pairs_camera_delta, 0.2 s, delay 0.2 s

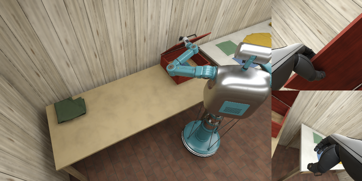R 1079 -260 1641, 5 48 88, 10 -88 47, 44, tips 15 17 124, 21 76 125, 4 77 125. L 471 -495 1704, -26 -6 96, 32 94 15, 35, tips 15 -22 125, 21 -72 126, 4 -72 125. Base. Camera 2299, -4 -62 -78

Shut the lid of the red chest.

R: position x=+0 y=+0 z=+0 grip=+1 thumb thumb_x=+0 thumb_y=+0 thumb_z=+0 index index_x=+0 index_y=+0 index_z=+0 middle middle_x=+0 middle_y=+1 middle_z=-1 | L: position x=+18 y=+47 z=+2 rotation rx=+3.9 ry=-1.9 rz=+1.0 grip=-14 thumb thumb_x=+0 thumb_y=-3 thumb_z=+0 index index_x=+0 index_y=-1 index_z=+0 middle middle_x=+0 middle_y=+0 middle_z=+0 | base forward=+0 left=+0 turn_left=+0.0
